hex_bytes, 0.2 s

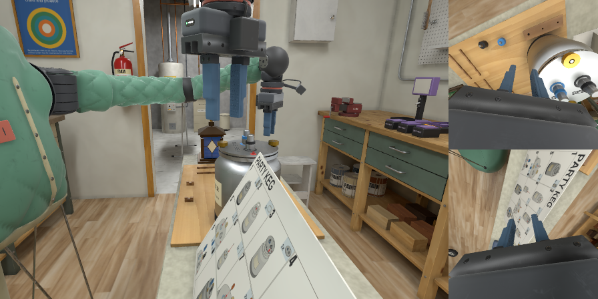R 1 45 364, -1 100 0, 76 0 65, 34. L 144 164 792, -1 100 0, -47 0 -88, 31. Base. Camera 1189, 0 27 96, 100 -1 0

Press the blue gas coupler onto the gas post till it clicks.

800800800800800800B0D80E6A1A158017FE6FFBEC800800800
